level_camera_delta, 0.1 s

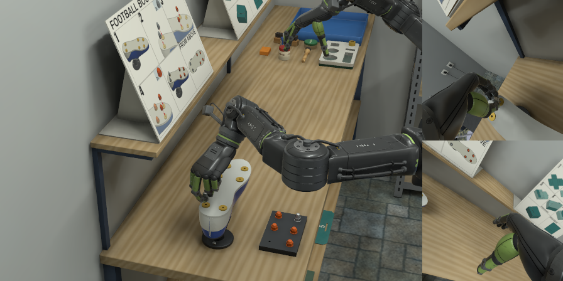R 273 713 1780, 0 100 0, -92 0 39, 96, tips 15 -12 123, 21 106 124, 4 106 125, -13 107 122, -28 104 102. L -14 914 1339, 0 100 0, 73 0 68, 10, tips 15 -35 124, 23 -60 125, 6 -59 124, -10 -42 58, -21 -41 53. Base. Camera 1074, 0 49 87, 100 0 0

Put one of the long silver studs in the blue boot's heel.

R500500500 L500504504500500500490t500494498i499504499m500503499r500500500l500500500 B500500500
